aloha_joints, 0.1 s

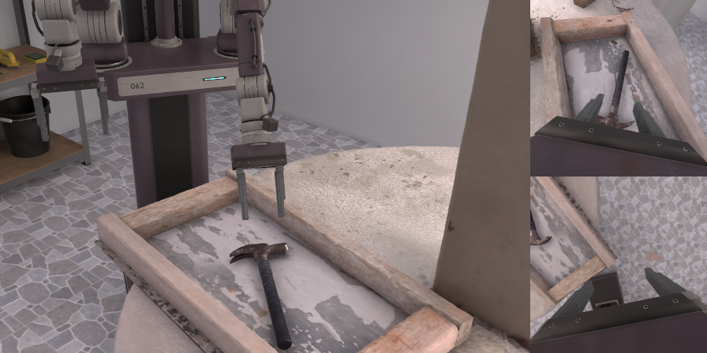R joints 13 31 84 0 65 -13, 470 -280 1019, 0 0 -100, 0 -100 0, 110. L joints -12 61 74 -13 10 16, 669 71 875, 57 -8 -82, -14 -99 0, 65. Torso joints 666. Camera 1683 -257 1560, -83 27 -49, 30 95 2
[-0.206, 1.062, 1.292, -0.225, 0.179, 0.273, 0.59, 0.221, 0.549, 1.466, -0.001, 1.127, -0.221, 1.00, 0.666]

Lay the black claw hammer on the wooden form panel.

[-0.204, 1.064, 1.291, -0.222, 0.178, 0.270, 0.59, 0.221, 0.548, 1.467, -0.001, 1.126, -0.221, 1.00, 0.666]
